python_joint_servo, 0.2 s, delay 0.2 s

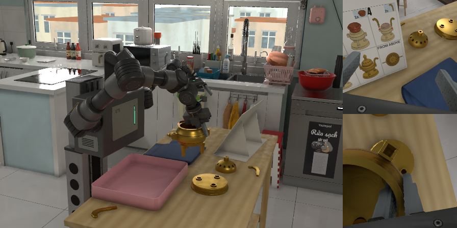R joints 133 8 -114 98 -45 24 -85, 540 22 269, 24 34 -91, 96 4 27, 11. L joints 99 124 -60 119 -64 40 -107, 291 557 302, 76 -42 -50, -54 -83 -14, 110. Torso joints 630. Base. Camera 1179 -1495 842, -45 85 -28, 88 47 2
right.servo_j([2.323, 0.148, -1.995, 1.712, -0.780, 0.416, -1.481])
right.gripper.move(0.011)
left.servo_j([1.720, 2.163, -1.040, 2.079, -1.119, 0.699, -1.875])
left.gripper.move(0.110)
torso.move(0.630)
base.move(0.000, 0.000, 0.000)

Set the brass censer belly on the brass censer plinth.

right.servo_j([2.244, 0.057, -2.040, 1.529, -0.677, 0.557, -1.802])
right.gripper.move(0.000)
left.servo_j([1.720, 2.165, -1.039, 2.080, -1.119, 0.701, -1.875])
